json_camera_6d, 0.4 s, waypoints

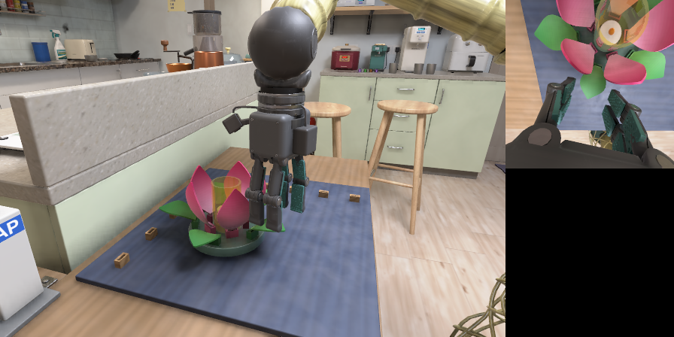R 39 59 474, 0 94 34, 58 -28 77, 59. Base. Camera 331, 1 -93 -37
{"arm": {"position": [0.039, 0.059, 0.474], "rotation": [-0.814, -0.195, 0.546, 0.580, -0.278, 0.766], "gripper": 0.059}, "base": [0.000, 0.000, 0.000]}

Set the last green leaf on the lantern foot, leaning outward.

{"arm": {"position": [0.061, 0.001, 0.434], "rotation": [-0.814, -0.208, 0.542, 0.581, -0.286, 0.762], "gripper": 0.072}, "base": [0.000, 0.000, 0.000]}
